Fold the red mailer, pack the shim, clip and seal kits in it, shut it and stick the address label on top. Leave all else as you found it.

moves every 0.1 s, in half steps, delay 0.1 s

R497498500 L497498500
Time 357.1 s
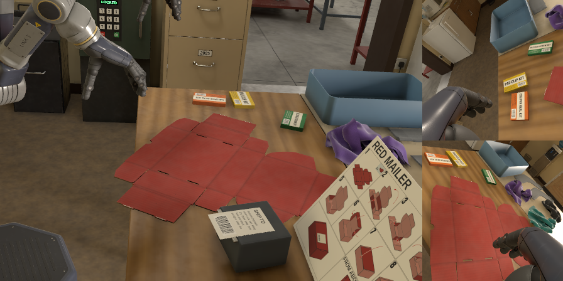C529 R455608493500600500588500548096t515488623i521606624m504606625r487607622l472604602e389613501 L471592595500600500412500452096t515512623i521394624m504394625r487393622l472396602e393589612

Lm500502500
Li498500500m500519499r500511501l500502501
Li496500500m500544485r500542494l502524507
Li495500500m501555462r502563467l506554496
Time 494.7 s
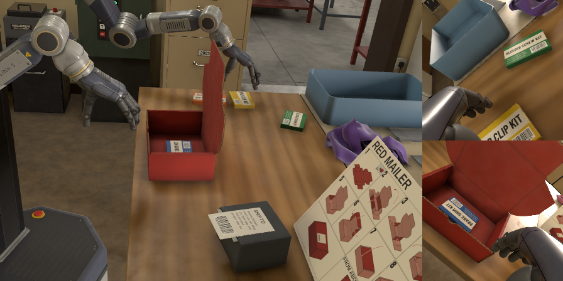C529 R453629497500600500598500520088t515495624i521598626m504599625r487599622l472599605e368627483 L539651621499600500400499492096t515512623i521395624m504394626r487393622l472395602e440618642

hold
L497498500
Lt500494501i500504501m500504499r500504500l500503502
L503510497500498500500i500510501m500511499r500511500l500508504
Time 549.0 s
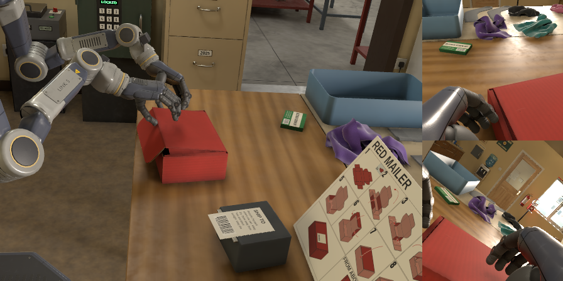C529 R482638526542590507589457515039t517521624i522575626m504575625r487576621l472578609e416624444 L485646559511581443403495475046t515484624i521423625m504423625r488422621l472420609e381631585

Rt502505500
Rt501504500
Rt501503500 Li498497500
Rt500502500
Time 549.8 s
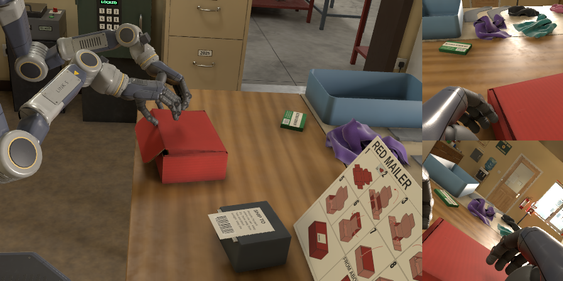C529 R482637525545589509587454517039t518521624i522575626m504575625r487576621l472578609e415625444 L485646559511581443403495475046t515484624i521423625m504423625r488422621l472420609e381631585

R504454479500490497500t498500500e509486473
R511444494495496517500t498498500e561468506
R517436505494500527500e587454522
R520430508494500527500t499497500 L497510494500500506500i499497501
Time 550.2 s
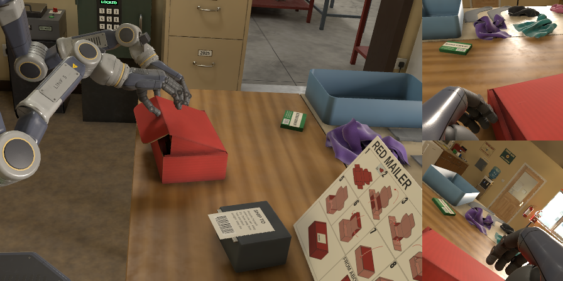C529 R484627522543590511587456522038t515522624i522575626m504575625r487576621l472578609e417622438 L485646559511581443403495474046t515484624i520422625m504423625r488422621l472420609e381631585

R520430508495500523500 L498492490500496506500i499496501
R519432507495500517500t500498500 L500478489500492506500e512494511
R517438502496500513500 L501474487500490503500
R511448503497500509500 L501482490501492501500i501502499
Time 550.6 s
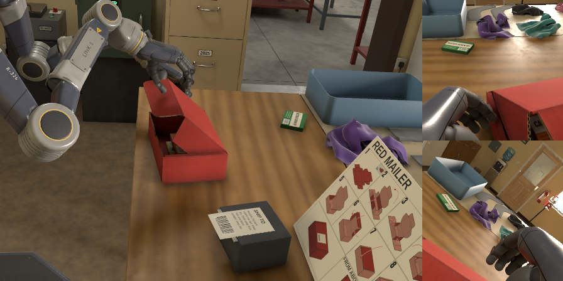C529 R488612523528596507593471524041t515519624i522575626m504575625r487576621l472578609e434610445 L486643558512581443405493470048t515484624i519419626m504423625r488422621l472420609e382631586

R504472501 L498492493500496500500i502503499
L497496497
R499500499
hold
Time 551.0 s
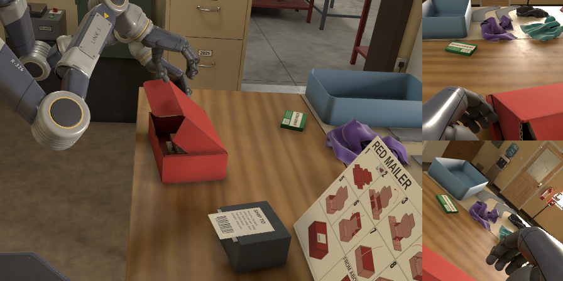C529 R489607524525597506594474524041t515519624i522575626m504575625r487576621l472578609e439605448 L486642556513582444406493467047t515484624i521422625m504423625r488422621l472420609e383630586

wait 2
R494498500
hold
R496498502
R497498500
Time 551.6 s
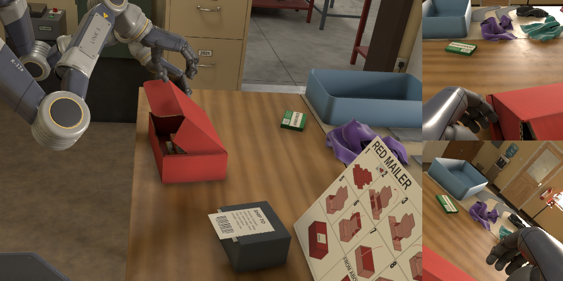C529 R489607524525597506594474524041t515519624i522575626m504575625r487576621l472578609e439605448 L486642556513582444406493468047t515484624i521422625m504423625r488422621l472420609e383630586

hold
hold
R477504492504500484500t500505500i499494500m500495500r500495500l500494500e480520478 L500504497
R457510487508500469500 L500508494
R449510484510500463500t500505500m500495500r500495500l500495500 L498508493
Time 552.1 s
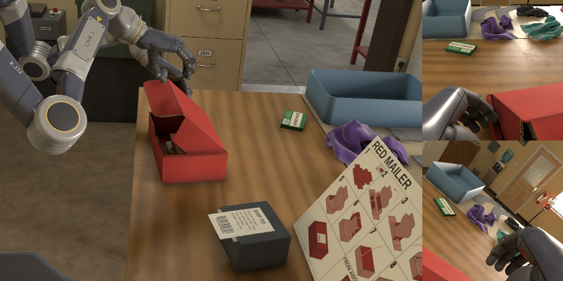C529 R486608523533594507591466523036t515521624i521572626m504573625r487574621l472574609e437606446 L486642556513581444406493468047t515484624i521422625m504423625r488422621l472420609e383630586

R449510484510500463500i500497500m500499500r500496500 L497508494
R450512486510500463500t501511498i500493499m500497499e420552462 L497510497
R453512485509500462500t500502500i500498500m500499500e417542459 L499510499
R457514487508500463500t500499500i500501500e420532457 L501508499m500499501
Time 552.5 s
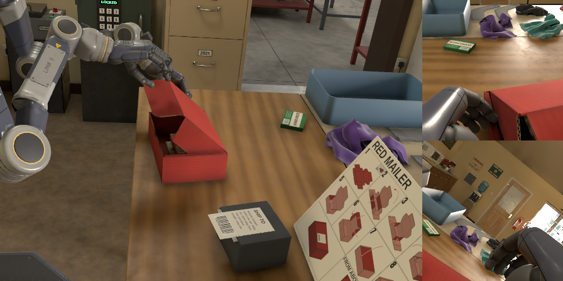C529 R476610520558580515578440520023t516529624i521565625m504569625r487569621l472572609e421619438 L486644555514581444406493468047t515484624i521422625m504423625r488422621l472420609e382631585

R460518490509500464500e434514453 L500510497
R466526492510500463500e459498453 L498512496
R472532492508500463500i500501500 L498514496
R479538493508500463500 L500518494
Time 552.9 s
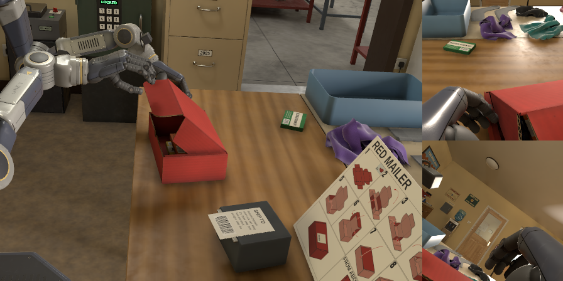C529 R469613518578559520558420514028t515525624i521568626m504569625r487569621l472572609e407622428 L486644555514581443406494467047t516484624i522423625m504422626r488422621l472420609e382631585

R486542495508500463500
R494544497508500463500 L498520493i499498501
R504540501509500464500 Lt498499501i498497501
R521526507508498477500 Lt498498501
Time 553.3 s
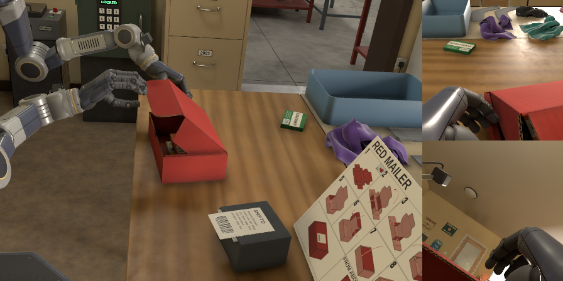C529 R467621517591534523533406509028t515525624i521568626m504569625r487569621l472572609e408620424 L487645555514581443406494468047t516485624i522424625m504422626r488422621l472420609e382631585

R537508510504498490500
R543500510500500497500
R541498509 Li498496500
R526498505 Lt497498499i498495500m500501499
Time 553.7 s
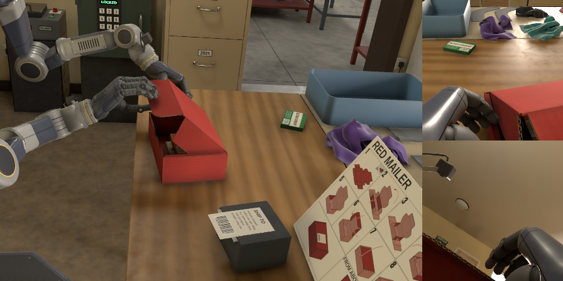C529 R474623519594526524525403507028t515525624i521568626m504569625r487569621l472572609e410621428 L487645555515581443406494468047t516485625i521424625m504422626r488422621l472420609e382631585

hold
R501498499
Li498494501m501501500
Lt496497500
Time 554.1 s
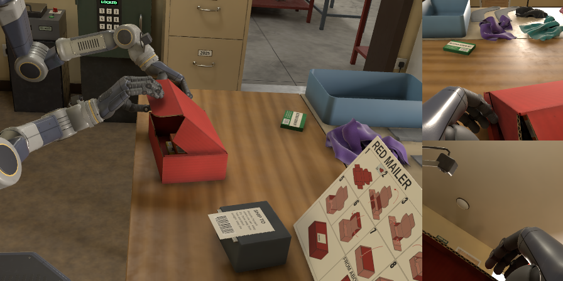C529 R477623520594526524525403507028t515525624i521568626m504569625r487569621l472572609e411621429 L487645555515581443406494467047t516485624i521424625m504422625r488422621l472420609e382631585

hold
hold
R503500500 Li498493500
hold
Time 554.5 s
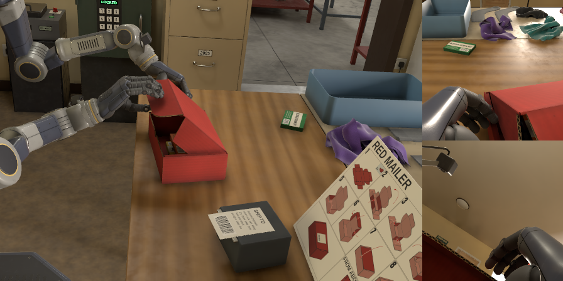C529 R477623520594526524525403507028t515525624i521568626m504569625r487569621l472572609e411621429 L487645555515581443406495467047t516485625i521424625m504422625r488422621l472420609e382631585

Lt496497499
Lm501502500
Li498493501
Rt500504500i500494500m500495500r500495500l500495500 Lt495496500
R503496500500500503500 L498522496i498492501m501502501
Rt500504500i500494500m500495500r500495500l500495500
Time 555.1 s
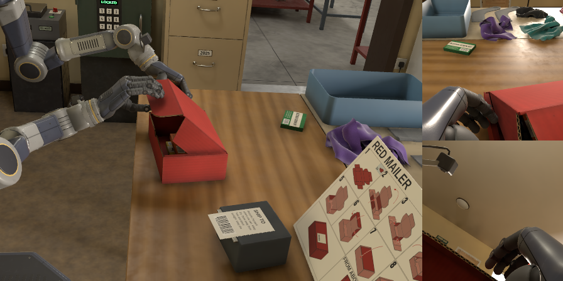C529 R477623520594526524525403507027t515526624i521567626m504568625r487568621l472570609e411621429 L487645555515581444406495467047t516485624i521423625m504422625r488422621l472420609e381631585

Rt500503500i500494500m500495500r500495500l500495500 L500524494
Rt500503500i500494500m500495500r500495500l500495500 L500526494m501503500
Rt500503500i500494500m500495500r500495500l500495500 Lt494496499
Rt500504500i500494500m500495500r500495500l500495500 Li498491500m502503500
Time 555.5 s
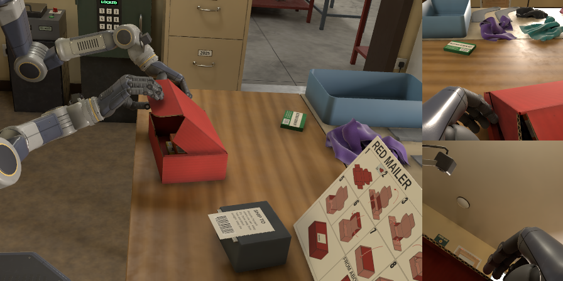C529 R477622520593527524526404507014t515530624i521559626m504561626r487561621l472563609e411621429 L487645555515581443406495467047t516484625i521423625m504422625r488422621l472420609e382631585

Rt499504500i500494500m500495500r500495500l500495500
R510496501500500497500t499504500i500495499m500495499r500495500l500495500
R524490507503500491500t500504500i500499499m500494500r500495500l501495500
R536486509504500484500t500501500i500499499m500498500r500496500l501495500 Lt493496499i498490500
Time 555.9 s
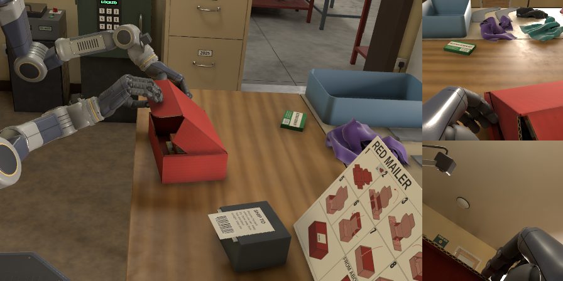C529 R478622520593526524525404507004t515535624i521552626m504555625r487555622l472557609e411621429 L487645555515581443406495467047t516485624i521423625m504422625r488422621l472420609e381631585

R538484509504500484500t501512496i500492498m500498499r500494500l500493500
R538484509504500487500t503524489i499484494m500496496l500495500 Li497490501
R541486509503500489500t504532484i498480491m500493495r501495498
R543490510501500493500r502493497 Lt492495500
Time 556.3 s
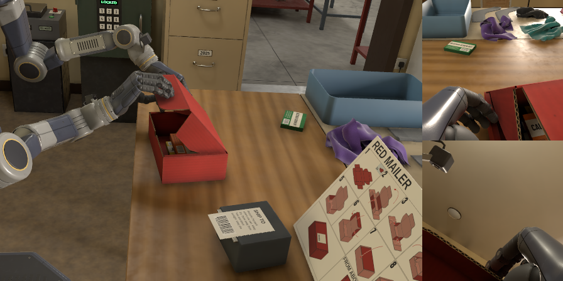C529 R485617522596515524515401504000t515537624i522551626m504552624r486550623l472550609e415621433 L487645555515581443406495467047t516485624i521423625m504422625r488422621l472420609e381631585

R544496512t504531484i496480490m500493497
R545498510501500499500r502493497
R548500510m501493497 Lt491496499m501504499
R540502508 Li497491500m501505499
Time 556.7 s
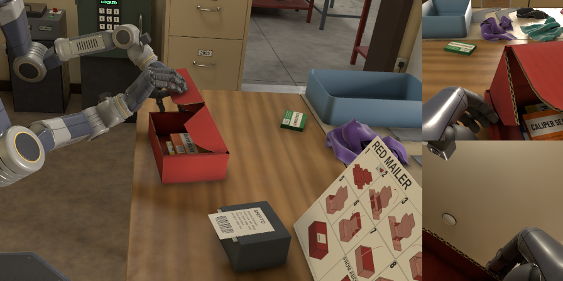C529 R493614524597510524509400503000t515538623i521551626m503551624r487550622l473549609e420619437 L486644555516581443406495467047t516483625i521422626m504421626r488422621l472420609e381631585

R524508504
Lt491497499
hold
Lm501505499
R499516499t502516494i499489496m500496499r501496498
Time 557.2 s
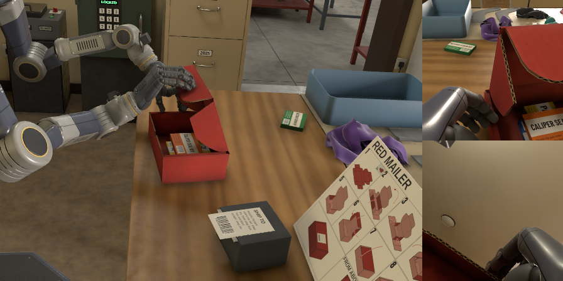C529 R497612525597509524508400503000t515538623i521551626m504552624r488551622l473549609e423618439 L486644555516581443406495467047t516483625i521422626m504421626r488422621l472420609e381631585

R481520493499500510500t501500500i500499500m500499500r500499500 Lt491497498i498491499m502506498
R466522489497500514500t500498500i500501500m500501500r500501500l500502500
R460520490497500511500t500498500i500505501m500503500r500503500l500503500 Lm502505499
R460518490497500511500t500498499i500505500m500504499r500504500l500505500 Lt490497499
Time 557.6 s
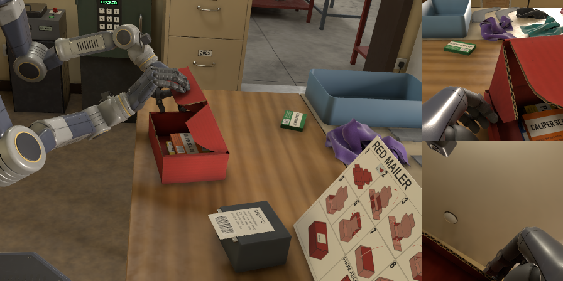C529 R492615524596513524513401504001t515536624i521552626m504552625r487551623l473550609e419620436 L487645555515581443406495467047t516484624i521422625m504422625r488422621l472420609e381631585

R462520488499500513500t500493500i500513500m500509500r500511499l499511500
R462520488496500513500t500492501i500516499m500509501r501508499l499512500 Li498491501
R463520490496500513500t500495501i500512497m500507501r500508499l500508500 Lt490496499m501504500
R470516494499500510500i501504499m500504501r500505500l500507500
